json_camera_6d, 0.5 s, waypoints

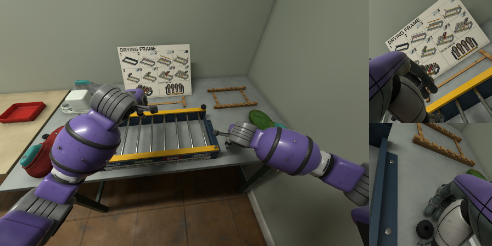R 207 88 625, 0 66 75, 39 -69 61, 42, tips 15 18 124, 23 75 125, 6 76 125, -10 40 66. L -160 -48 519, -3 45 89, 12 89 -44, 32, tips 15 -23 124, 24 -70 125, 6 -71 125, -10 -41 66. Base. Head -7 49. Camera 552, 0 -66 -75
{"right": {"position": [0.207, 0.088, 0.625], "rotation": [-0.920, -0.294, 0.260, 0.392, -0.688, 0.611], "gripper": 0.042, "thumb": [0.015, 0.018, 0.124], "index": [0.023, 0.075, 0.125], "middle": [0.006, 0.076, 0.125], "ring": [-0.010, 0.040, 0.066]}, "left": {"position": [-0.160, -0.048, 0.519], "rotation": [0.992, -0.095, 0.083, 0.122, 0.888, -0.443], "gripper": 0.032, "thumb": [0.015, -0.023, 0.124], "index": [0.024, -0.070, 0.125], "middle": [0.006, -0.071, 0.125], "ring": [-0.010, -0.041, 0.066]}, "base": [0.000, 0.000, 0.000], "head": [-0.130, 0.848]}

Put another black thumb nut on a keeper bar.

{"right": {"position": [0.207, 0.093, 0.632], "rotation": [-0.920, -0.294, 0.259, 0.392, -0.689, 0.610], "gripper": 0.032, "thumb": [0.015, 0.023, 0.124], "index": [0.023, 0.070, 0.125], "middle": [0.006, 0.071, 0.125], "ring": [-0.010, 0.040, 0.065]}, "left": {"position": [-0.160, -0.047, 0.520], "rotation": [0.992, -0.095, 0.083, 0.122, 0.888, -0.444], "gripper": 0.032, "thumb": [0.015, -0.023, 0.124], "index": [0.024, -0.070, 0.125], "middle": [0.006, -0.070, 0.125], "ring": [-0.010, -0.041, 0.066]}, "base": [0.000, 0.000, 0.000], "head": [-0.130, 0.848]}
